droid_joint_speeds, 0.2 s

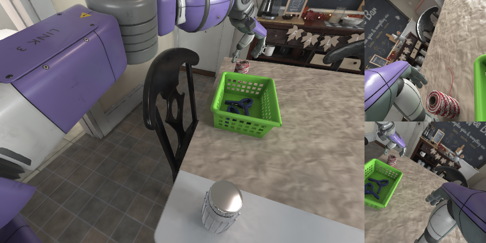R joints 143 40 -56 120 -103 112 -109, 520 -117 211, 0 0 -100, 100 0 0, 96, tips 15 -12 123, 21 106 124, 4 106 125, -13 107 122. L joints 147 17 -102 39 102 -49 -19, 838 142 99, 22 16 -96, -81 58 -9, 72, tips 15 -3 125, 23 -90 125, 7 -90 125, -10 -40 66. Torso joints 110. Camera 250 43 312, 61 38 -70, 52 -85 0

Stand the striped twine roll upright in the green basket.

[0.00, 0.00, 0.00, 0.00, 0.00, 0.00, 0.00, 0.00, 0.000, 0.000, 0.000, 0.000, 0.000, 0.000, 0.000, 0.000, 0.000, 0.000, 0.000, 0.000, -0.12, 0.02, -0.02, 0.08, -0.11, 0.11, 0.08, 0.36, 0.000, -0.021, 0.000, 0.000, 0.016, 0.000, 0.000, 0.013, 0.000, 0.000, 0.000, -0.006, 0.000]
